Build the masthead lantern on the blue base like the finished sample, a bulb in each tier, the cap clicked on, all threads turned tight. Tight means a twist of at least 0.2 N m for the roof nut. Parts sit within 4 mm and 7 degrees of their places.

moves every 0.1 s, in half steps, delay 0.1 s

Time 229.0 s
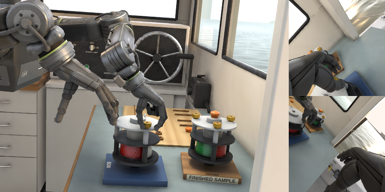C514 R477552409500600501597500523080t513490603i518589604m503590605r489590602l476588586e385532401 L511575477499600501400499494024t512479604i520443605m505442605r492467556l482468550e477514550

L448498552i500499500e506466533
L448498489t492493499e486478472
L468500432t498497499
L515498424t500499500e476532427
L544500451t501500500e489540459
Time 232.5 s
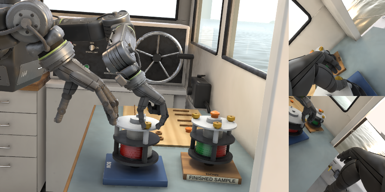C514 R477551409500600501597500523080t513490603i518589604m503590605r489590602l476588586e385532401 L511575481500600500400500494029t520484605i520443605m505442605r492467556l482468550e479515553

L448498489t492492499e485474474
L469500433t498496500
L515500424t500499500e475528425
L547500450e490544457
L545500517i500504500
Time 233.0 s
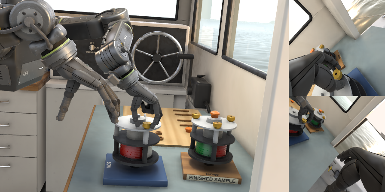C514 R477551410500600500597500523080t513490603i518589604m503590605r489590602l476588586e385532401 L507575478500600500400500494026t512479604i520441605m505439606r492467556l482468550e477512552

L525498575i500501500
L480498583e522474568
L447500554e505460530
L448500489t491492499e485474470
L469500433t497497500
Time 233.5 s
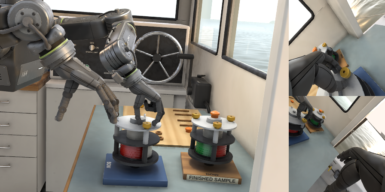C514 R477551410500600500597500523080t513490603i518589604m503590605r489590602l476588586e385532401 L507575486501600499400501494026t514481605i520443605m505442605r492467556l482468550e480512559

L515500424t499499500e476532427
L545500449t501500500e490546461
L544500514i500504499e513528521
L526498574i500501500e528504568
L481498581e522474568
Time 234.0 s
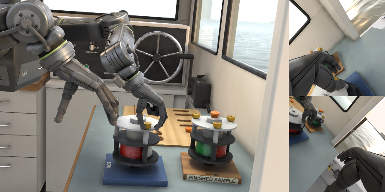C514 R477551409500600501597500523080t513490603i518589604m503590605r489590602l476588586e385532401 L511575479500600500400500494026t516481605i520443605m505442605r492467556l482468550e479515553

L447498554t496498500e504458532
L448500489t492492499e484472472
L466500436e471498425
L496500446t499499500e482514445
L514500482t500498500i500504499m500503500e498516488
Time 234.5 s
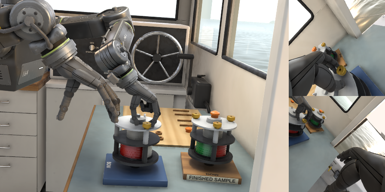C514 R477551411500600500597500523080t513490603i518589604m503590605r489590602l476588586e385532401 L506575480501600500400501493028t512479604i520438606m505438606r492467556l482468550e478511552

L514498512t500496500i500502499m501503499e510516513
Lt501495500i500499500m500502499e510510517
Lm500500499
L502498510t500501500m500501499
Lt501492497i499505499m500506498r500500499l500499499
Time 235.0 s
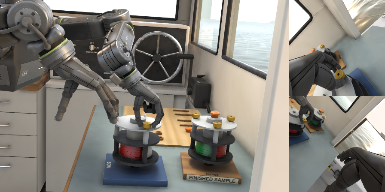C514 R477551410500600500597500523080t513490603i518589604m503590605r489590602l476588586e385532401 L508575481501600500400501494024t513476605i520440605m505440605r492467556l482468550e479513554

Lt502482494i499510498m499511497r500500497l501499498
L499500502t503475490i499513497m499512496
Li499509497l501500498
Lt503475490i499510497m500509497r500500498l500500498
Lr500500498l500500498
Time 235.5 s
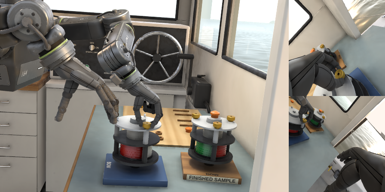C514 R477551410500600501597500523080t513490603i518589604m503590605r489590602l476588586e385532401 L508575481500600500400500494016t512474604i520444605m505446604r492467553l483467547e479513555

Lt503476490m500508497r500500498l500500498
Lr500500498l500500498
hold
Li498510497r500500498l500499498
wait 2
L499498502500516500500r499499499l500499499e506512511
L499498502500532500500
L497498503500546500500e519532543
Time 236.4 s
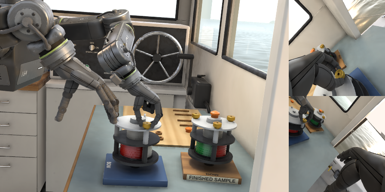C514 R477551410500600501597500523080t513490603i518589604m503590605r489590602l476588586e385532401 L508575481500600500400500497016t512474604i519444605m505446604r492466549l482465543e480514556

L497498503500552500500
L495498502500556500500i499511497r500499499
L495498502500556500500e512506544
L495498502500558500500
L495498502500558500500t500478491i499513496r500499499
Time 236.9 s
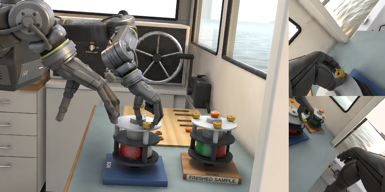C514 R477551410500600501597500523080t513490603i518589604m503590605r489590602l476588586e385532401 L508575482500600500404500527015t514473604i519443605m504446604r492465548l482465543e482517563

L495498502500558500500
L495498502498556499500
L495498502498556499500
L495498502498556499500
L495498502500558500500
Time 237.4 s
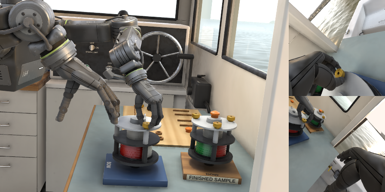C514 R477551410500600501597500523080t513490603i518589604m503590605r489590602l476588586e385532401 L508575482501600500422500562015t514472604i520442605m504446604r492464547l482465543e484518572

L495498502500558500500
L495498502500558500500t498479491m501509496r500499500
L495498502500558500500
L495498502499558502500
L493498501499556502500
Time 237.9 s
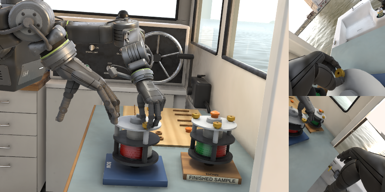C514 R477551410500600501597500523080t513490603i518589604m503590605r489590602l476588586e385532401 L508575482501600500446500584015t514472604i520442605m505446604r492464547l482465543e485520576

L493498501499546502500
L493498501500536500500
L491498501500528500500
L491498501500524500500t497480491i498515495
L490498502500522500500
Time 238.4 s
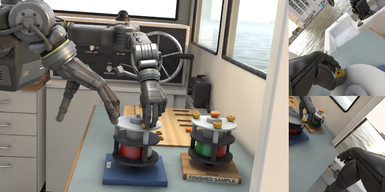C514 R477551410500600501597500523080t513490603i518589604m503590605r489590602l476588586e384532401 L508575482501600500472500596015t515472604i520441605m505446604r492464547l482465543e485524577

L490498502500520500500
L492498503500520500500
L493498501499520502500t495480492
L491498501499520502500
L490498502500520500500
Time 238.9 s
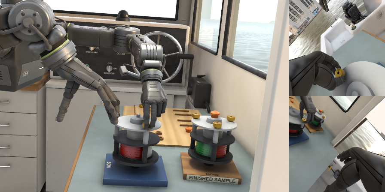C514 R477551410500600501597500523080t513490603i518589604m503590605r489590602l476588586e384532401 L509575482501600500485500599015t515472603i519441605m504446604r492464547l482465543e485527577

L490496502500520500500
L497498503500498500500
hold
Lt493480491
hold
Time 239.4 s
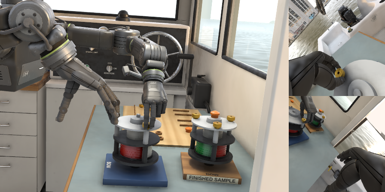C514 R477551410500600501597500523080t513490603i518589604m503590605r489590602l476588586e384532401 L509575482501600500490501599016t515472604i520442605m505447604r492464547l482465543e485527577

hold
L496498500t496483493i499513496m500507497
L494498498t497492498i500506499m500503499
L494498498500502500500t500501500i500499500m500499500
Li499498500
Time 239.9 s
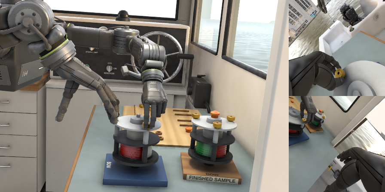C514 R477551410500600501597500523080t513490603i518589604m503590605r489590602l476588586e385532401 L509575482501600500487501599016t514473604i520442605m504447604r492464547l482465543e485527576

L494498500t500501500i499497500m501497500
Lt500501500i500497500m500497500
Lt500502500i500496500m500496500
Lt500502499i500498500
Lt500502499i500501500m500499500
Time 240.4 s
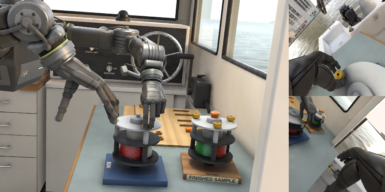C514 R477551410500600501597500523080t513490603i518589604m503590605r489590602l476588586e385532401 L508575481501600500488500599025t514477604i520437605m504442604r492464547l482465543e485527576

Lt500504500i500503500m500499500r500500501l500500501
L498496504t499504500i500502500m501499500r500502503l500501503
L498480504t499503501m501499501r500503504
L499462508500498500500t499503501i500499501m501498501r500501504l500502504
L505458528500494500500i500499500r500500503l500500503
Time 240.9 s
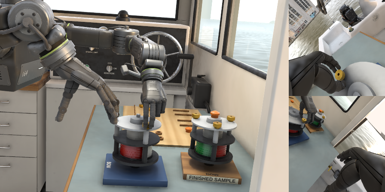C514 R477551410500600501597500523080t513490603i518589604m503590605r489590602l476588586e385532401 L508573482501600500488500599030t513482604i520439605m505440605r492466551l482466546e485526576

L514464554500488500500m500498500r500500502
L523478590500480500500m500499500r500500502l500500501e500482578
L530490619500474500500l500500501e495484606
Re503498499 L533500639500468500500r500500502e488484621
L533506648500464500500l500500501
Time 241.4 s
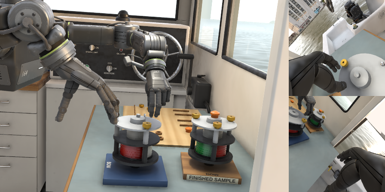C514 R477551410500600501597500523080t513490603i518589604m503590605r489590602l476588586e385532401 L512569494501600500478501598032t513483605i520438605m505438605r492466554l482466548e485523586

L532512652500462500500
L530512651500460500500r500500501l501501501
L527516652501460503500
L525518653501458503500e452502610
L522520654501456503500e444500609
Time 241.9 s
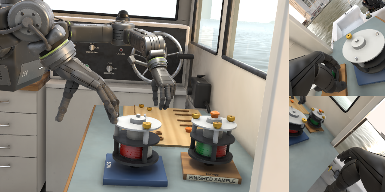C514 R477551410500600501597500523080t513490603i518589604m503590605r489590602l476588586e385532401 L519572525501600500452501588032t513483605i520438605m505438605r492466555l482467550e478523614

L519520656500454500500e440502601
L518522655500454500500e433502598
L516522654500454500500
L511524654502454501500
L509522654502452501500
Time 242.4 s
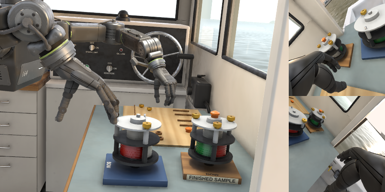C514 R477551410500600501597500523080t513490603i518589604m503590605r489590602l476588586e385532401 L522576551501600499430501572032t513483605i520438605m505438605r492466555l482467550e468523630

L507524655502452501500
L504526656500452500500
L501528654500452500500
L498528655500452500500e421508554
L496528654502452501500e426500547
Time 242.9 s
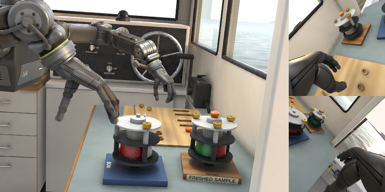C514 R477551410500600501597500523080t513490603i518589604m503590605r489590602l476588586e385532401 L524580580501600499412501547032t513483605i520438605m505438605r492466555l482467550e453526644

L493528656502452501500
L490530654502452501500
L488530653500454500500
L484530652500454500500
L484530652500456500500
